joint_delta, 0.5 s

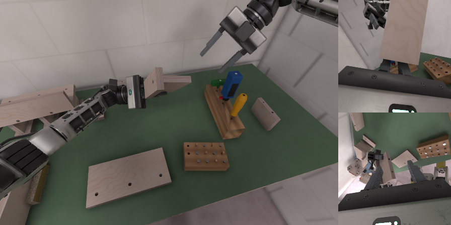R joints 96 41 -90 76 -52 80 54, 506 -126 312, -13 60 -79, -38 -76 -52, 64. L joints 39 26 -48 66 -29 70 -141, 486 24 219, -5 -97 23, -78 -10 -61, 17. Torso joints 469. Base. Head 0 50. Camera 117 1 537, 64 1 -77, 1 -100 0

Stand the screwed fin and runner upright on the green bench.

R431554540645576305643500 L499417571393574639399483 E501500
